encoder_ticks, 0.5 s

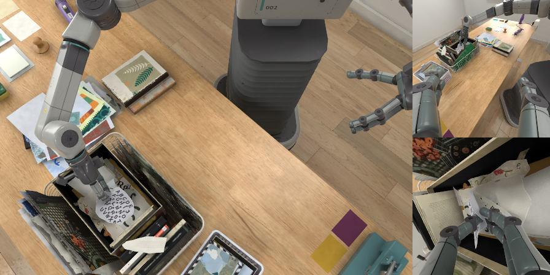R joints 74 72 -85 58 -56 52 -62, 649 -579 869, 47 29 -84, -72 -43 -55, 0, tips 0 -5 147, 12 5 147, -12 6 148. L joints 65 38 -32 98 -71 87 -140, 501 67 1191, -8 -84 -54, -98 16 -10, 126, tips 0 75 145, 12 -74 147, -12 -74 147. Torso joints 240. Camera 885 -278 1847, -40 0 -92, 0 100 0
2891,2870,1081,2705,1415,2635,1348,0,0,-5,147,12,5,147,-12,6,148,2789,2477,1680,3158,1244,3040,453,126,0,75,145,12,-74,147,-12,-74,147,240

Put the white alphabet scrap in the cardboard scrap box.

2869,2871,1080,2707,1422,2613,1344,0,0,0,144,12,1,146,-12,1,146,2788,2477,1680,3158,1244,3040,452,126,0,75,145,12,-74,147,-12,-74,147,240
